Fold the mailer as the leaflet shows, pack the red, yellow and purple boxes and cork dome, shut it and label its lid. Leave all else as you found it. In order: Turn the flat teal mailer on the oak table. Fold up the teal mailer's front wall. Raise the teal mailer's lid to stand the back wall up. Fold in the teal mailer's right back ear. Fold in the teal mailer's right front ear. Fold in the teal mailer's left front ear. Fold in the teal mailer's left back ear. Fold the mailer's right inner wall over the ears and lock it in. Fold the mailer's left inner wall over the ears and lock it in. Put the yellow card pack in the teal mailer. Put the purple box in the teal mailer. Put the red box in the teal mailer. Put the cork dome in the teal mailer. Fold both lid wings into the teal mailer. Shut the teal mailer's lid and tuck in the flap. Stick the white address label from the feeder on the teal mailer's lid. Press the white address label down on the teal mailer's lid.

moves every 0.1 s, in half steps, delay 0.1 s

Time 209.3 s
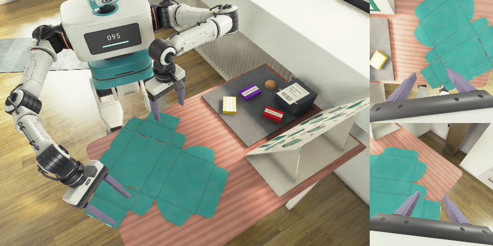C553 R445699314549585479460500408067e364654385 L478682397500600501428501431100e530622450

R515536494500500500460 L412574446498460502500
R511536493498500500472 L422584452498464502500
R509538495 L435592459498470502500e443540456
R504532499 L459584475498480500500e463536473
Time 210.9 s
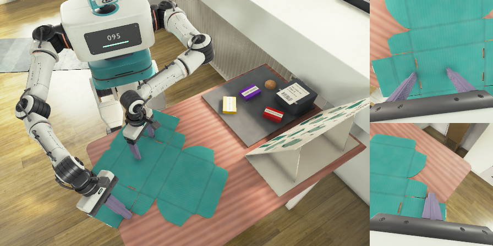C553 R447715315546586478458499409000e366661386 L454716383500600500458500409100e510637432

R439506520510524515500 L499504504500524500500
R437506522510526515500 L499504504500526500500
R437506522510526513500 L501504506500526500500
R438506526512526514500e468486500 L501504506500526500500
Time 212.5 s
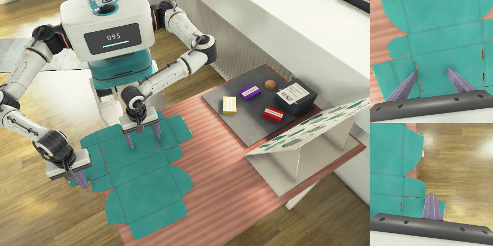C553 R402717343501600495408499461000e340658389 L454716388500600500408500462100e513638434

R488496515506508501500 L502504500500506500500
R492468501504504501500
R494440501e501468494 L502506500500500500500
R496450548e475476505 L502510500
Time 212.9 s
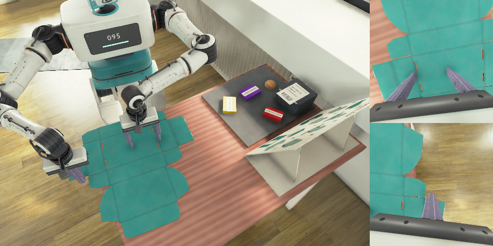C553 R399715347500600500405500468000e338657389 L454716388500600500405500468100e513638434

R493478604 L502514500
R491496630 L502518500
R495502634 L502520500
R501504635 L502522500
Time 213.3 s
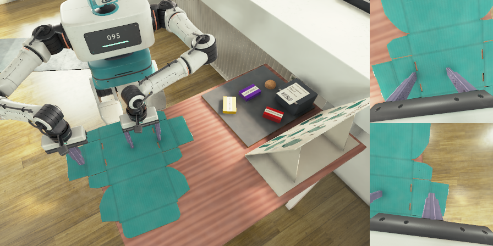C553 R398707365500600499405500468000e330655392 L454716388500600500405500468100e513638434

R509506634502500500500
R523508632500500500500e515504494
R540512628e539498479
R559514621500500498500e575494465
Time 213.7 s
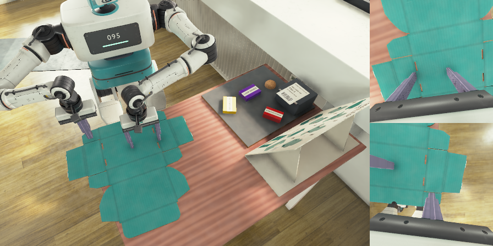C553 R400708394500600497405499468000e327657394 L454716388500600500405500468100e513638434

R570514610498500498500e602490459
R564512585498500498500e605486469
R551510559e585492483
R528508530500498498500
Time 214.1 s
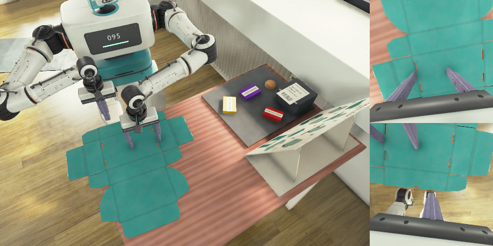C553 R413711417501600495405499468000e346655386 L454716388500600500405500468100e513638434

R511504509
hold
hold
hold
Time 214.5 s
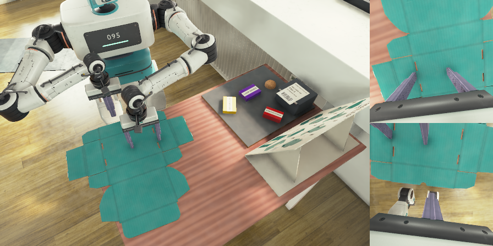C553 R417712421501600494405499467000e353655385 L454716388500600500405500468100e513638434

hold
hold
R502502496
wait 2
R500500498
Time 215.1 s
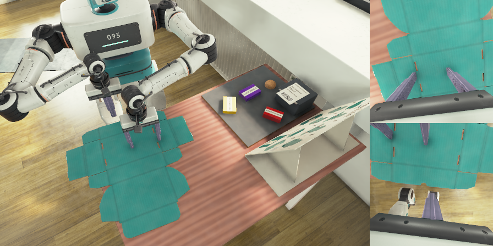C553 R417712421502600494406500467000e352655386 L454716388500600500405500468100e513638434

hold
R499516496496498498500 L502524500
R498542488487494494500 L502532500
R498552482483494494500 L502534500
R503538480483496494500 L502536500
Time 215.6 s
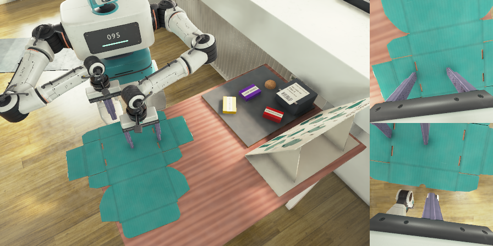C553 R416717419504599488406500465000e351657386 L454716388500600500405500468100e513638434

R507520479487498494500
R509504475
R509492477
R508480483
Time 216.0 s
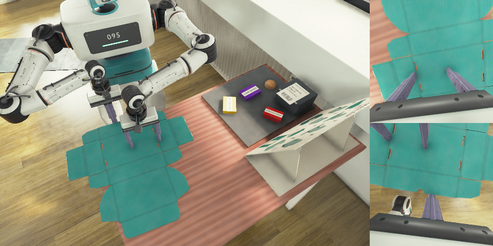C553 R418721415507598481407500463000e350659387 L454716388500600500405500468100e513638434

R509468481501496496500
R510460481501488490500
R511458479506484485500 L499536504
R511456475512488481500
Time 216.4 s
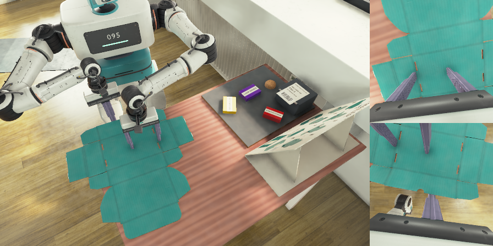C553 R418714413512598484409504458000e347656387 L454716388500600499406500467100e513638434

R508458469519494480500
R503462462525496481500
R498468453529498482500
R493472445529498482500
